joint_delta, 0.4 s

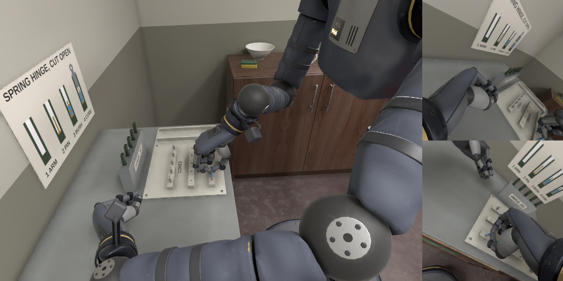R joints 14 2 -55 109 -17 -94 53, 416 40 37, 0 0 -100, 100 -2 0, 0, tips 17 39 106, 19 52 108, 6 43 73, -10 40 65, -21 40 58. L joints 44 30 -51 46 135 -63 -26, 592 139 68, -37 -86 -34, -92 40 0, 0, tips 14 -39 123, 22 -48 125, 4 -49 125, -12 -51 122, -28 -53 110. Torso joints 789. Base. Camera 436 547 499, -4 -81 -58, -100 7 -3

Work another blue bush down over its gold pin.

R497502500490499513503500t500500499i500499499m500500500r500500500l500499501 Lt501497500i501498500m500500499r500500500l500500500 B500500500
